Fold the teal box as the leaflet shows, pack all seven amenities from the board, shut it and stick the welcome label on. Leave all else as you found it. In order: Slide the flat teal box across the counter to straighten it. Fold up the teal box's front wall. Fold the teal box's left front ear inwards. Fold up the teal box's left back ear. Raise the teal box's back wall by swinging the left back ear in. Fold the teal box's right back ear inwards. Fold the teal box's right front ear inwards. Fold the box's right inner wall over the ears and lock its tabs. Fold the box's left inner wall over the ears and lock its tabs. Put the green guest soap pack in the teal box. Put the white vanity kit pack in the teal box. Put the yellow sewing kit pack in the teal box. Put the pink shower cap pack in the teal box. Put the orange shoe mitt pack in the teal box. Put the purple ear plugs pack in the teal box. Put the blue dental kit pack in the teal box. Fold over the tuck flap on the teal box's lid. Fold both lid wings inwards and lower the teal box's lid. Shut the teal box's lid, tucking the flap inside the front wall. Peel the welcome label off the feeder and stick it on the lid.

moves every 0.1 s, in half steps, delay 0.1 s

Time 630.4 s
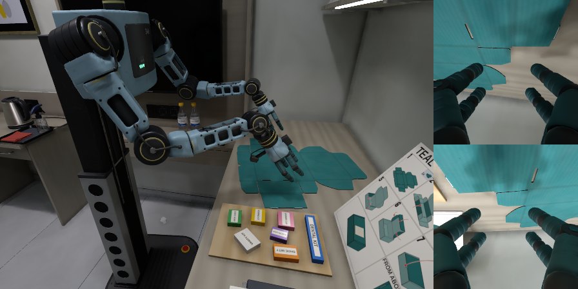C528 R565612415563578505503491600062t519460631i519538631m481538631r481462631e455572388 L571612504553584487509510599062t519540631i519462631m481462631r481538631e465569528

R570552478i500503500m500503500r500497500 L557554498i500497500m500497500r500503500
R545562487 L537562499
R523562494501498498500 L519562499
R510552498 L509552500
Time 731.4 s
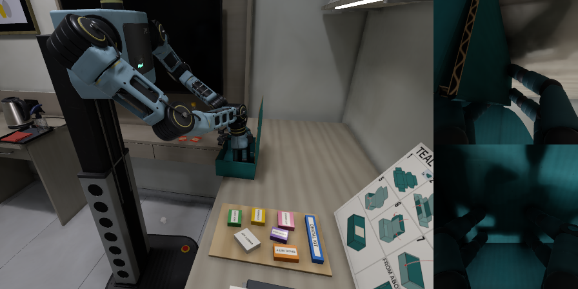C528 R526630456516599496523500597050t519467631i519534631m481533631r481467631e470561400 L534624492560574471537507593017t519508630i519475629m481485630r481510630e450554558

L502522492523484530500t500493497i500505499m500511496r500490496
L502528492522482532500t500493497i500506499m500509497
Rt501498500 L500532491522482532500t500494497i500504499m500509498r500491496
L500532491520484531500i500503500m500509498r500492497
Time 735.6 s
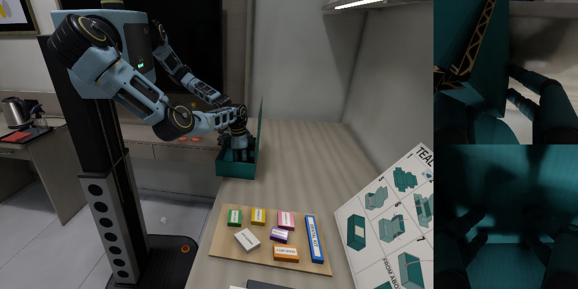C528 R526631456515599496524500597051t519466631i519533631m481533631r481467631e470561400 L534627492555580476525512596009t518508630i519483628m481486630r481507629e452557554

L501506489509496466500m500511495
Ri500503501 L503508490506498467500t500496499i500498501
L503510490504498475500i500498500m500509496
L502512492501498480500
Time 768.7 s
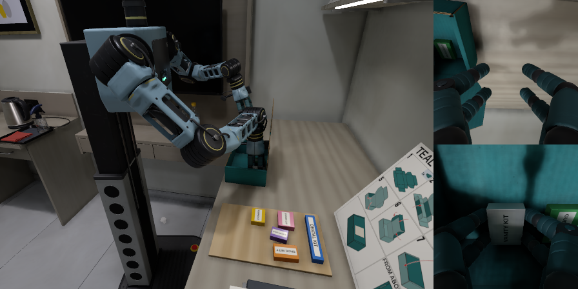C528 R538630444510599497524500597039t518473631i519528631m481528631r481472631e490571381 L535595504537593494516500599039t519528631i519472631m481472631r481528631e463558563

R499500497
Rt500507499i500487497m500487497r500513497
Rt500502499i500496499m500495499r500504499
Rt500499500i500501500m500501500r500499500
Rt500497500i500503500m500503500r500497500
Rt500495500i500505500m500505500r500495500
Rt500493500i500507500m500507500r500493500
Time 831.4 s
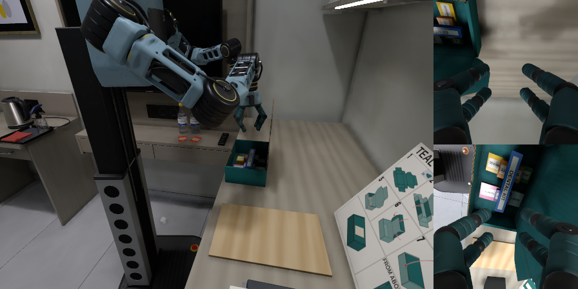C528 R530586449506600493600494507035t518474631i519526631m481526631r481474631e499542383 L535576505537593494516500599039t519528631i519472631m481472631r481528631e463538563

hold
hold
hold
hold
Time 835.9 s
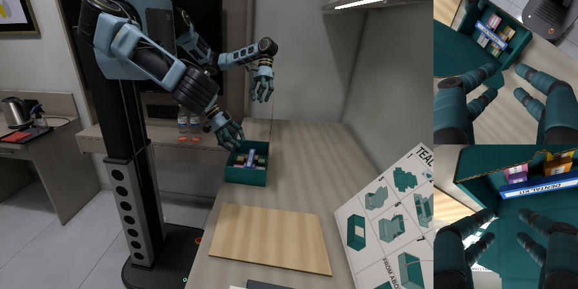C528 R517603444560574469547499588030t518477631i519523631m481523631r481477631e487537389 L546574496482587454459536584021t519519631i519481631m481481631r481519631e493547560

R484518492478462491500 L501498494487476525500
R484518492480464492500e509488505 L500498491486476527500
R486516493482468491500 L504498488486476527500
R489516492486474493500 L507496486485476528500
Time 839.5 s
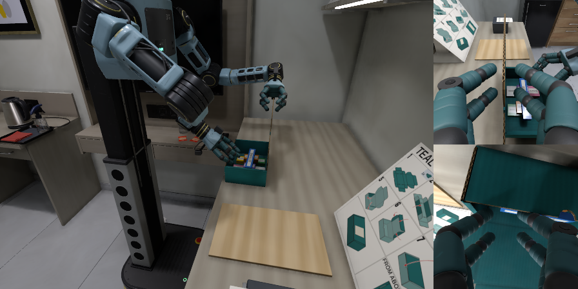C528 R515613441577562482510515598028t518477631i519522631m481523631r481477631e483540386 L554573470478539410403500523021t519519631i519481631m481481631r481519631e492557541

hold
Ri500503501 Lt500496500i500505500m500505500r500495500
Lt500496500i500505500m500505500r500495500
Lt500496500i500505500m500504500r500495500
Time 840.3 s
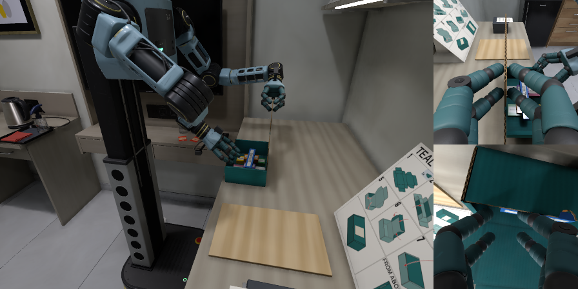C528 R515613441577562482510515598029t518477631i519522631m481523631r481477631e483540386 L554573470478539410403500523003t519510631i519491631m481491631r481509631e492557541

Ri500504501 Lt500496500i500501500m500505500r500499500
Lt500497499i500508497m500506498r500493497
Lt500489493i500521488m500519489r500479488
Lt500481488i500532478m500530479r500468479
Lt500479486i500534475m500532476r500466475
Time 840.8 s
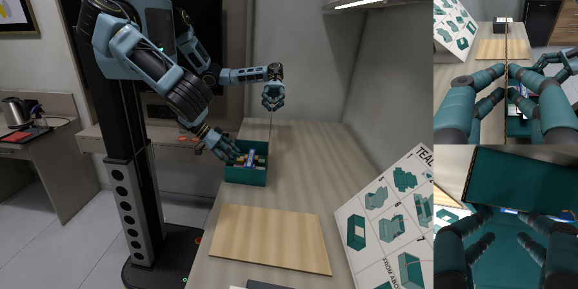C528 R515613441577562482510515598029t518477631i519523631m481523631r481477631e483540386 L554573470478539410403500523000t519507630i519494631m481493631r481507631e492557541

Ri500504502 Lt500480488i500532477m500531478r500467476
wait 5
L498500499499500497500
Ri500503500 L496500500497500485500
L490500502493500469500
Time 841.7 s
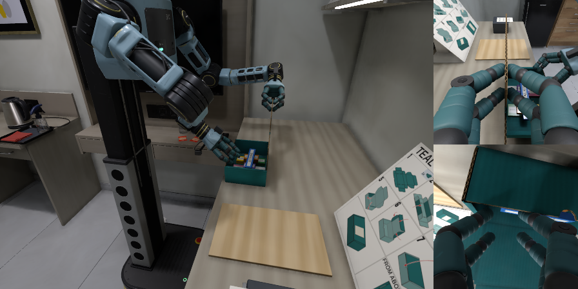C528 R515613441577562483510515598030t518477631i519523632m481523631r481477631e483540386 L554573470479539410403501523000t519507629i519494631m481494630r481507631e492557541

L487500502490500459500
L485500503488500453500
L485502503488500453500
L487502502489500451500
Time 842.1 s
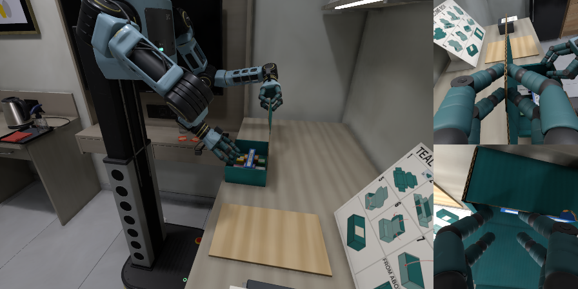C528 R515613441577562482510515598030t518477631i519523631m481523631r481477631e483540386 L552574470488538408405524522000t519506629i519494631m481495630r481507631e487559543

L487502502489500451500
L487504502489502451500
L487504502488502453500
Ri500503501 L487506502489502451500
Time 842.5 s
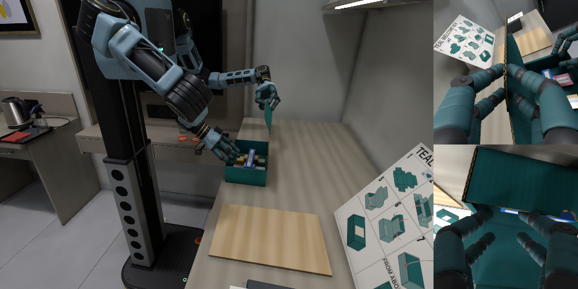C528 R515613441577562482510515598030t518477631i519523631m481523631r481477631e483540386 L550574471498534406416550520000t519506629i519494631m481495630r481508631e479562544

L487506502489500451500
L487508502489500451500
L487508502489502451500t500482490i500533476m500529479r500465475
L487510502489502451500
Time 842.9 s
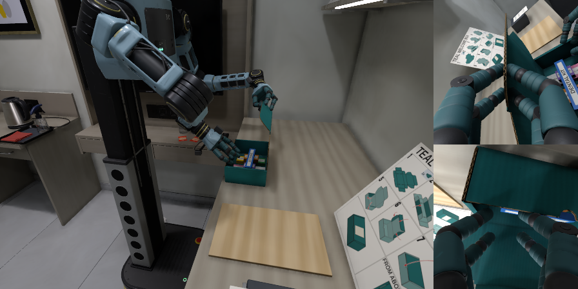C528 R515613441577562482510515598030t518477631i519523631m481523631r481477631e483540386 L549575471506527404432572516000t519506629i519494631m481496630r481508631e472564544

L488510501489502451500
L490512502489500451500
L490512502489500451500
L490512502489500451500
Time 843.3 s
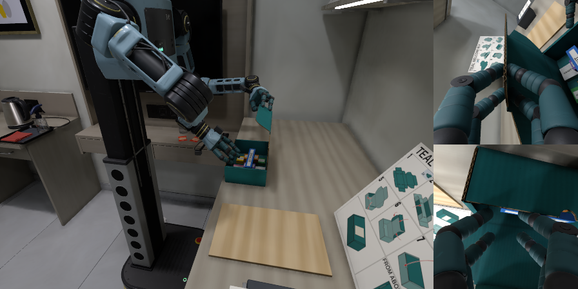C528 R515613441577562482510515598030t518477631i519523631m481523631r481477631e483540386 L547577472512518402454588511000t519506629i519494631m481495630r481508631e466566542

L493512501489500451500
L493514501489500451500
L495514502489500451500
L495514502489500451500
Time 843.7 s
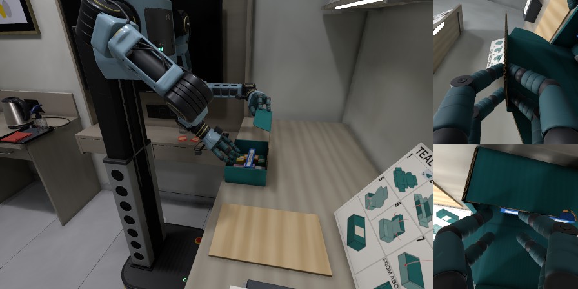C528 R515613441577562482510515598030t518477631i519523631m481523631r481477631e483540386 L546579472516507402480598504000t519506629i519494631m481495630r481508631e462567538

L496514500490500450500
L497516501492500451500
L498516499491502452500
L498514499490500454500
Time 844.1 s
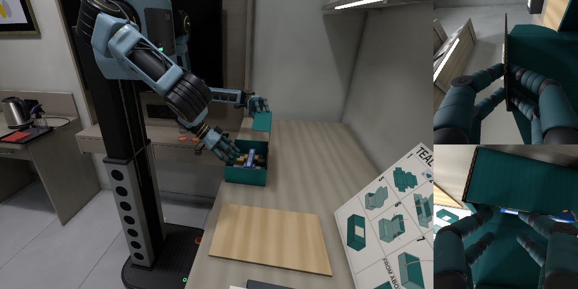C528 R515613441577562482510515598030t518477631i519523631m481523631r481477631e483540386 L546582472517497401508600498000t519506629i519494631m481495630r481508631e462568534

L498510499493500467500
hold
Ri500502502
hold
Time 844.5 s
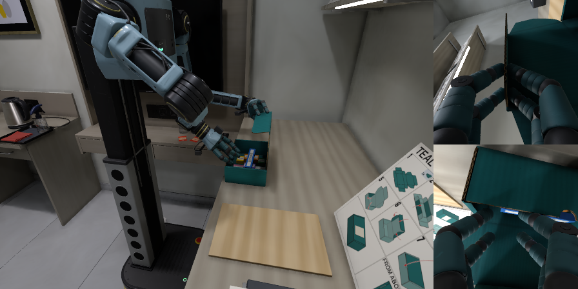C528 R515613441577562482510515598030t518477631i519523631m481523631r481477631e483540386 L546583472515489402525597493000t519506629i519494631m481495630r481508631e463568531

hold
Rt500503499i500496499m500496499r500504499 L500496500503500504500t500491496i500519490m500516491r500480490
Rt500507498i500490497m500490498r500510498 L503496499503500508500t500499500i500499500m500501500r500501500
Rt500511496i500484494m500485495r500516495 L503494499505500512500t500502500i500498500m500498500r500502500
Rt500499501i500499500m500501501r500499501 L503496499504500513500t500504500i500496500m500496500r500504500
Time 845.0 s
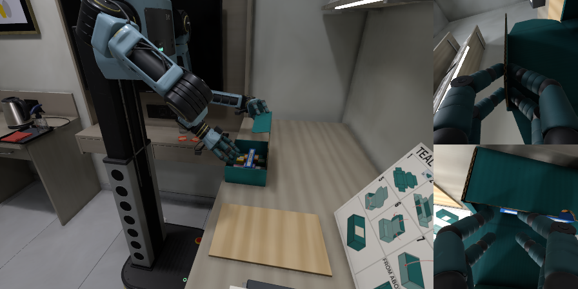C528 R515613441577562483510515598025t518480630i519521631m481520630r481480630e483540386 L546583472516490402523597494000t519507630i519493631m481495630r481509631e463568531

Ri500504502 L499496506504500513500t500512500i500490499m500487499r500510499
Ri500509503 L496498516502500513500t500511501i500488498m500484500r500512499
Ri500509502 L492498532503500511500t500509501i500490497m500488500r500508499
Ri500508502 L492498545502502510500i500495498m500494501r500504500
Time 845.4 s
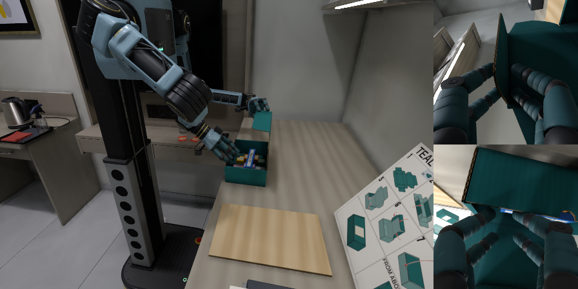C528 R515613441577562482510515598021t518480631i519517630m481519631r481481631e483540386 L546582473516494401515599496020t519516630i519480632m481485630r481517631e463568533

R498500499497496501500i500508502 L493496553503502506500
R497496496497492501500i500508502 L497494553504506500500i500501499
R497484489498484504500i500508502e500482466 L504488545511512488500t500501500i500503499
R493470483499474506500i500507502e492472442 L513480536515518476500i500504501
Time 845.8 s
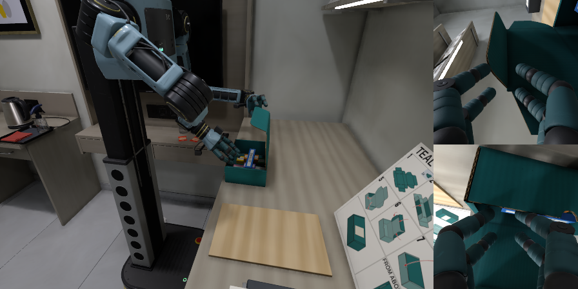C528 R515613441577562483508516598025t518479631i519520631m481520631r481480631e483540385 L545582481515497401510599499030t519520631i519474630m481479631r481521631e462567537

R494460477498468508500i500504501e483464424 L518476530518524469500i500504501
R493454474498466508500i500497500e476458415 L521474525519526465500
R493454474498464508500i500495499e471456417 L521474525519526463500
R495454475500464509500e465454416 L521472525519526463500
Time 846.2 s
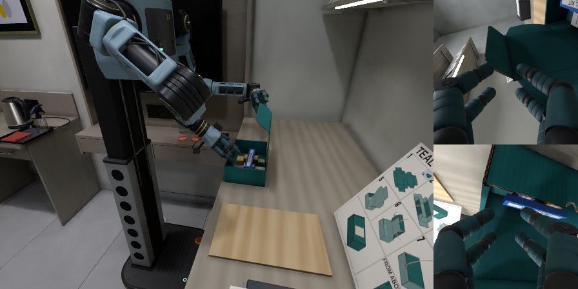C528 R514608438575566495491517598031t518479631i519526633m481521631r481480631e481534374 L548579487503505400526596505027t519521631i519478631m481479631r481521631e470565543

R494454477500464509500i500497499e459452420 L521472525521526464500
R497454476500464509500e452450423 L521472525521526464500
R500454473500464509500e456438429 L520478522521526464500
R508458468500464509500e453436435 L518480518521526464500
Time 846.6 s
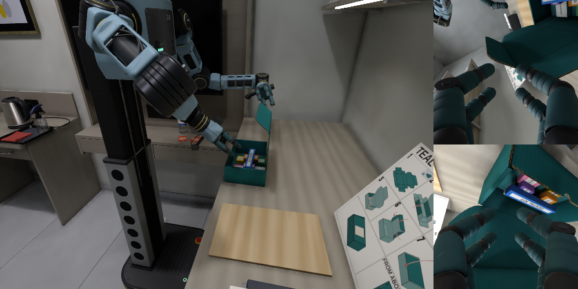C528 R513600434571570511470516594026t518479631i519521631m481521631r481479631e475526361 L552575491490517402548587510026t519521631i519479631m481479631r481521631e480561547

R517458464500464509500e448434439 L515486515521526464500
R525460461499464511500e443440445 L513488509519526463500
R534458457500464509500e450438458 L512494504519526463500
R542460454500464509500e457440466 L511498501520526461500
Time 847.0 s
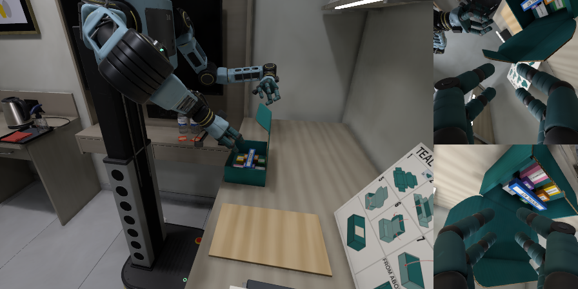C528 R515593429563574524450514585026t518479631i519521631m481521631r481479631e466516350 L555573494481531407567574511026t519521631i519479631m481479631r481521631e489556549

R548460451500464509500e468436474 L508502497521526464500
R550460452499464511500e483434484 L506502497521526464500
R551460450499464511500e501426498 L506504497521524464500e518488500
R552460453500464509500e516420508 L506504497519524463500
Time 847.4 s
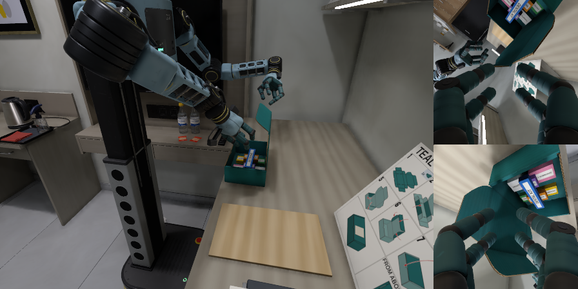C528 R523587421552578536432511573026t518479631i519521631m481521631r481479631e460505345 L556573494475547415582556507026t519521631i519479631m481479631r481521631e494553549

R553460451500466509500e522422514 L506504497519524463500
R554462454498468508500e517462511 L505502498520524465500
R551466459498468508500e509500505 L505504496520524465500
R544472467500464509500e508532502 L504506493520526465500
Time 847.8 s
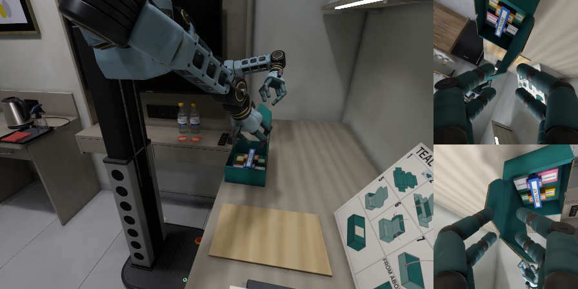C528 R532580412539580545419507558026t518479631i519521631m481521631r481479631e462493346 L558574494475561425593537499026t519521631i519479631m481479631r481521631e497550549

R535484480502462510500e518542505 L502512488519526463500
R527498492502462510500e534538518 L500516482519526463500
R520512508500464509500 L499522477519526463500
R516522517500464509500 L500528475519526465500
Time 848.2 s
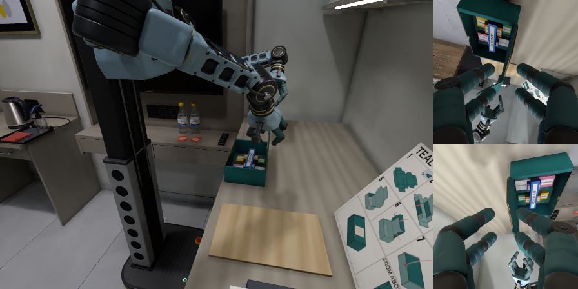C528 R538577408524582552408502539026t518479631i519521631m481521631r481479631e464499347 L559576492479574436598517488026t519521631i519479631m481479631r481521631e498549550

R510518519499474506500 L499520481514518473500
R503512511 L498512490508510484500
hold
hold
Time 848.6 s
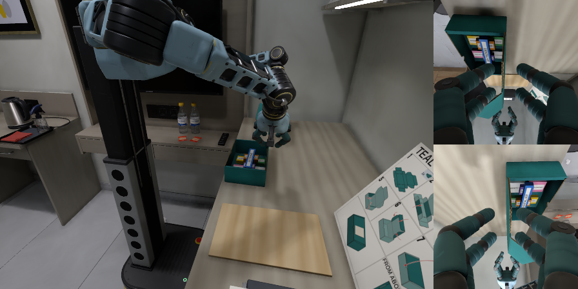C528 R541581410511583555403498523026t518479631i519521631m481521631r481479631e471503351 L559581489485583446597502477026t519521631i519479631m481479631r481521631e498550549

R496498500500500500500
hold
hold
hold
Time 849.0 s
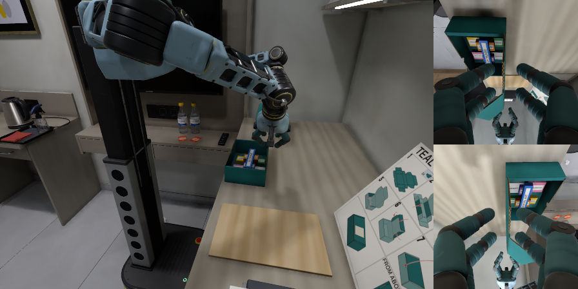C528 R541580410511583555403498523026t518479631i519521631m481521631r481479631e471503351 L559581489486583446597501477026t519521631i519479631m481479631r481521631e498550549

R497500501
R496500503 L497498501
hold
hold
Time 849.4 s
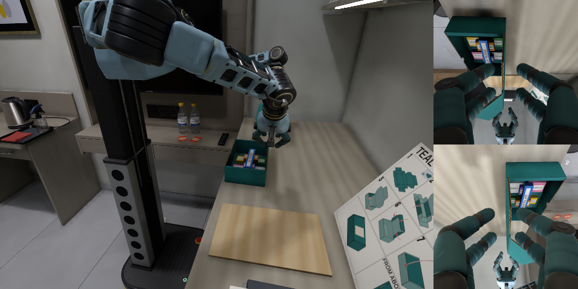C528 R541581410511583555403498523026t518479631i519521631m481521631r481479631e471503351 L559581489486583446597501477026t519521631i519479631m481479631r481521631e498550549

hold
R497510510499500497500 L496510495
R495520518 L492520489499502497500
R494528524500502496500 L489530483
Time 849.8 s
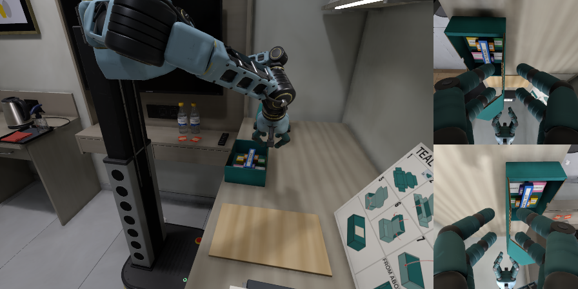C528 R541582411512583554403499523026t518479631i519521631m481521631r481479631e471503351 L559581488486583446597501477026t519521631i519479631m481479631r481521631e498550549

R493530526500502496500 L487530482498502495500
R493530526498502495500 L487532482
R494528524498502495500 L489530483498500495500
R496520516 L492520489
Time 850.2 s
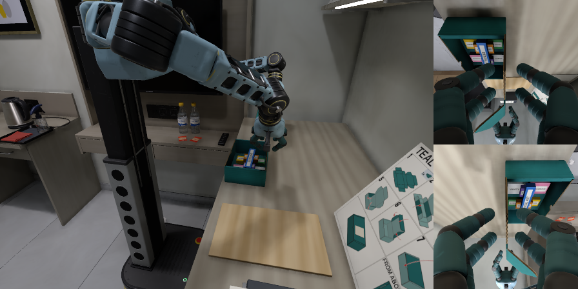C528 R540587415514583554403501524026t518479631i519521631m481521631r481479631e473505352 L557587485487583445597499476026t519521631i519479631m481479631r481521631e496552549

hold
L496502498
R497500501
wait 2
Rt500506500i500494500m500495500r500506500 Lt500496500i500504500m500506499r500495500
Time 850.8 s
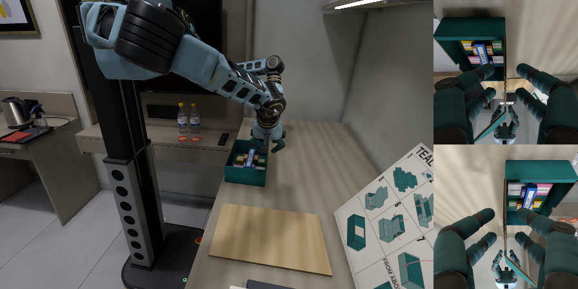C528 R540589417516583554403502525026t518479631i519521631m481521631r481479631e473506353 L557589484488583445597498476026t519521631i519479631m481479631r481521631e495553548

hold
Rt500506500i500494500m500495500 Lm500505500r500495500
Rt500506500i500494500m500495500r500506500 Lt500496500i500504500m500504500r500495500
Rt500506500i500494500m500495500r500506500 Li500504500m500504500r500495500
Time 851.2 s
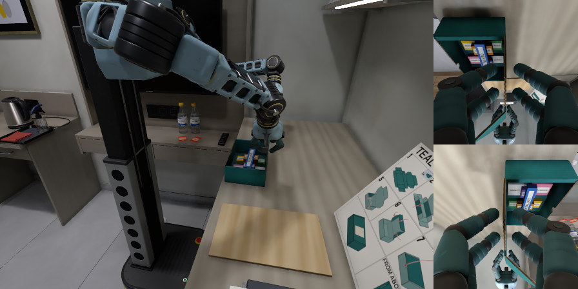C528 R540589417515583554403502525014t518485631i519515631m481516631r481485631e473506353 L557589484488583445597498476018t519517631i519482631m481484631r481517631e495553548

Rt500506500i500494500m500495500r500506500 Lt500496500i500504500m500505500r500495500
Rt500506500i500494500m500495500r500506500 Lt500496500i500504500m500505500r500495500
Rt500506500i500494500m500495500r500506500 Li500504500m500504500r500495500
Rt500503500i500495500m500495500r500505500 Lt500496500i500504500m500505500r500495500
